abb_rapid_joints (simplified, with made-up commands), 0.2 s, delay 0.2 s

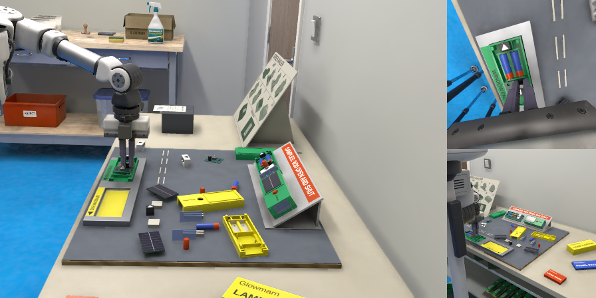R joints -107 102 101 133 89 74 -114, 501 236 876, 0 1 -100, 100 -1 0, 9. Torso joints 648. Base. Camera 671 -965 1346, 6 94 -33, 100 -5 5
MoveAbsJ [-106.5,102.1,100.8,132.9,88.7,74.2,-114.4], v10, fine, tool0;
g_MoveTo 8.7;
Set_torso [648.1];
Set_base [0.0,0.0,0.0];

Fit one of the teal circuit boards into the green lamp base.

MoveAbsJ [-106.2,101.7,101.7,132.8,89.6,73.8,-114.7], v20, fine, tool0;
g_MoveTo 7.1;
